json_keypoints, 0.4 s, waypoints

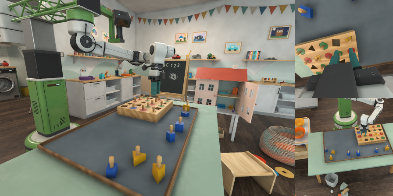R 747 108 903, -1 0 -100, -6 -100 0, 32. Base. Camera 1018 -572 1050, -41 88 -24, 90 43 3
{"arm": {"points": [748.3, 108.2, 1022.9, 748.8, 134.3, 902.9, 745.7, 82.1, 902.9]}, "base": [0.0, 0.0, 0.000]}

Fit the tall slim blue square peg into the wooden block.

{"arm": {"points": [840.3, -8.7, 1015.6, 844.5, 17.4, 895.6, 835.0, -34.1, 895.5]}}
